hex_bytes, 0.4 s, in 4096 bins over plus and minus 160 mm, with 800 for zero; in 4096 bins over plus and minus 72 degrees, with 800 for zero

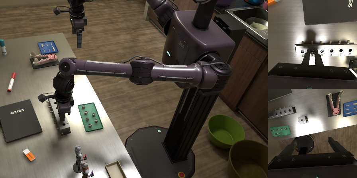R -168 737 1104, 0 100 0, -34 0 94, 110. L -185 956 789, -7 100 0, -36 -2 93, 15. Camera 1002, 10 68 73, 99 -15 0

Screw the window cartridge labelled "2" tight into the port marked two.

8007FF8008008008000008018067F57FE7F5993FFF
